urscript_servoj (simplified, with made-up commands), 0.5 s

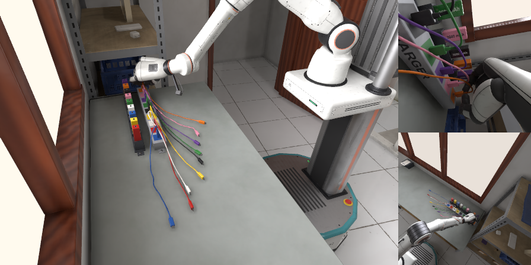R joints 19 52 92 46 -42 -58, 782 -361 65, 17 -72 -67, 96 -4 28, 0, tips 21 55 154, 26 78 158, 9 64 89, -15 61 80, -32 59 72. Torso joints 566. Base. Camera 882 820 651, -25 -76 -61, -95 31 0
servoj([0.3286, 0.8996, 1.6070, 0.7983, -0.7288, -1.0105])
rq_move(255)
set_thumb([0.021, 0.055, 0.154])
set_index([0.026, 0.078, 0.158])
set_middle([0.009, 0.064, 0.089])
set_ring([-0.015, 0.061, 0.080])
set_little([-0.032, 0.059, 0.072])
set_torso([0.566])
set_base([0.000, 0.000, 0.0000])

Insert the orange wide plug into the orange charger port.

servoj([0.3328, 0.9212, 1.5980, 0.7927, -0.7257, -1.0076])
set_thumb([0.028, 0.079, 0.140])
set_index([0.031, 0.053, 0.140])
set_ring([-0.014, 0.061, 0.080])
set_little([-0.031, 0.059, 0.072])
